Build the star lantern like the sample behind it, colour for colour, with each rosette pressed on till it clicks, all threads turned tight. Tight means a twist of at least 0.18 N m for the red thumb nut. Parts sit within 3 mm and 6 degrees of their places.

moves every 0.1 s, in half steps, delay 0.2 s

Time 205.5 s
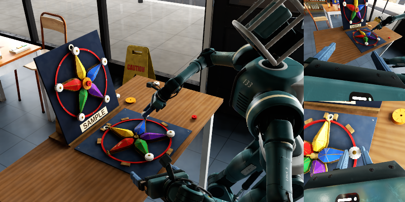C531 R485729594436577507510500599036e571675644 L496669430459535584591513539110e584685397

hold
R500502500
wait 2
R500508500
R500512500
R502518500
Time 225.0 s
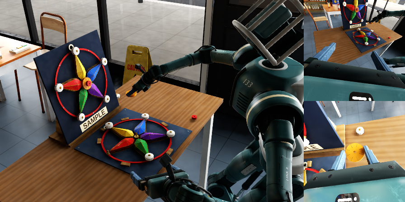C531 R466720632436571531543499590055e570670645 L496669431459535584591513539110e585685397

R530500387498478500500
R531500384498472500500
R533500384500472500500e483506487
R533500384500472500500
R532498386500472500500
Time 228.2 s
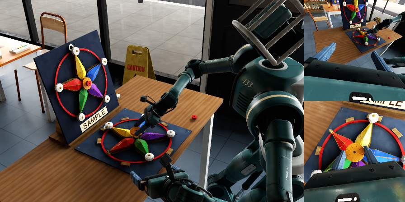C531 R476725554430571495493500600055e551681623 L496669430459535584591513539110e584685397

R500518500
R500512500500500500510
hold
hold
hold
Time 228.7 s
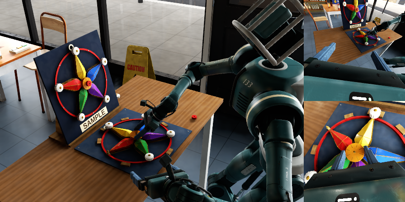C531 R476730554429571495493500600058e551684622 L496669430459535584591513539110e584685397

hold
hold
R500484500e495486505
R505468503500498500500
R528456516501494496500
R554456531502488489477
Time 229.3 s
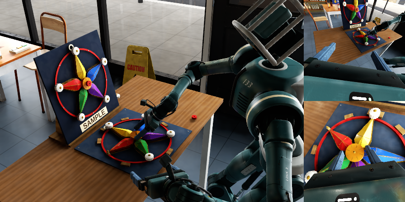C531 R476728554429571495492500600065e551683622 L496669430459535584591513539110e584685397

R568472538503478485500
R570490537502472481500
R570502537503470477500
R570502539507468476500
R570504539509468477500e545462545
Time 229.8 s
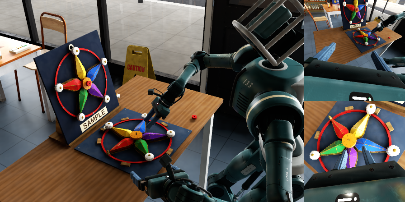C531 R491721562440579485476500597042e558675635 L496669430459535584591513539110e584685397

R572504539509468477500e544464539
R573504541510468479500e545466535
R571504541510468479500e544474529
R569502542512470479500
R571502541514470480500
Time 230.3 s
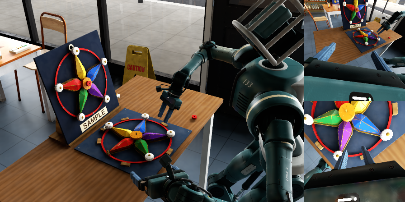C531 R509722573462590478449499586042e571666646 L496669430459535584591513539110e584685397

R571502543514468482500
R572502545516468482500
R569502544516468482500
R569502544517470484500
R568502546517470486500
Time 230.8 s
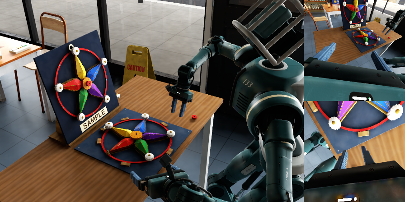C531 R528723584483597483427500568042e582661652 L496669431459535584591513539110e584685397

R568504546520468487500
R570514546520470487500
R566526545516474490500
R544534531511484493500
R520536514
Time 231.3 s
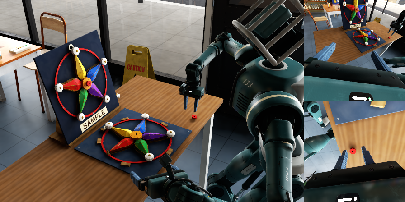C531 R546725596498600497411500546042e592658656 L496669430459535584591513539110e584685397

R505526503
R500514500
hold
hold
hold
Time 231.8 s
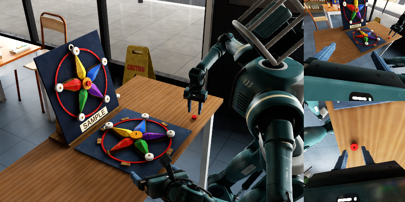C531 R550732599500600500409500541042e596659656 L496669430459535584591513539110e584685397

R500500500
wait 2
R500508500
R502516500
R502528500
R500534500500500502493
R500530500
R500520500
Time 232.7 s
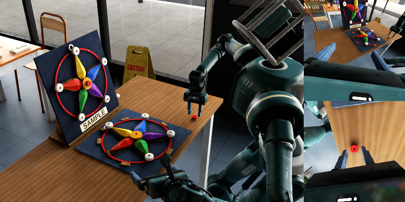C531 R550736599500600500409500541042e595660656 L496669430459535584591513539110e584685397

R500510498
R500506498
hold
hold
R500500500500500500481
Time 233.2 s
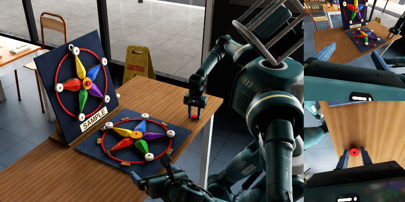C531 R550740599499600500409499542035e594662656 L496669430459535584591513539110e584685397

hold
hold
hold
hold
hold
